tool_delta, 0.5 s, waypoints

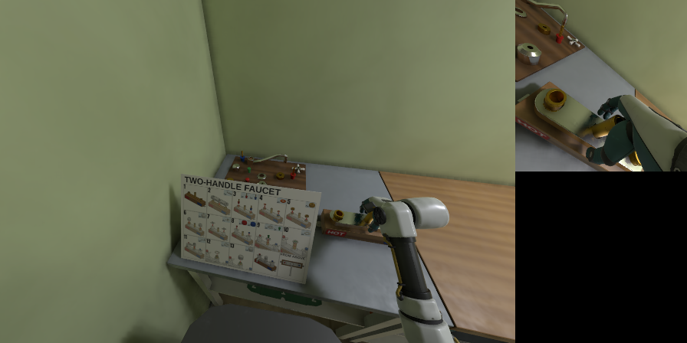R 396 546 348, 0 100 0, 17 0 98, 62, tips 15 8 125, 24 85 126, 7 85 125, -10 41 65, -21 39 59. Base. Head 8 41. Camera 623, 0 67 75, 100 1 0

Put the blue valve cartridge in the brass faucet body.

R500500437500500500501t500500500i500500500m500500500r500500500l500500501 B500500500
